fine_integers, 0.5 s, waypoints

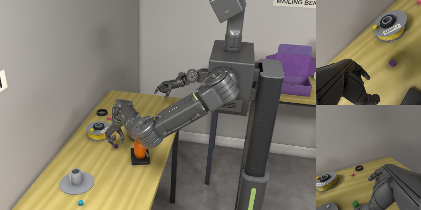R 407 -350 162, 43 64 -64, 83 -56 0, 43, tips 13 1 104, 13 77 106, 5 36 62, -9 34 55, -18 33 50. L 526 48 82, -31 -2 -95, -95 -5 31, 24, tips 13 -14 105, 13 -65 105, 5 -37 63, -8 -34 56, -18 -32 50. Base. Camera 53 1356 1000, 19 -87 -46, -98 -22 2
40707,-35008,16157,-22372,-11942,-10450,4324,1272,99,10440,1260,7728,10559,513,3639,6217,-860,3354,5520,-1810,3263,4988,52630,4843,8249,21057,-19873,-3143,2375,1295,-1422,10468,1259,-6455,10536,531,-3660,6268,-834,-3379,5579,-1797,-3245,5017,0,0,0

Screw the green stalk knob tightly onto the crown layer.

40727,-35000,16149,-22368,-11941,-10452,4346,1289,114,10458,1265,7706,10557,514,3640,6227,-871,3373,5452,-1798,3274,4969,52686,4862,8244,21059,-19876,-3142,2387,1288,-1408,10457,1238,-6495,10535,528,-3670,6205,-776,-3387,5542,-1775,-3236,5010,262,-2629,-1677
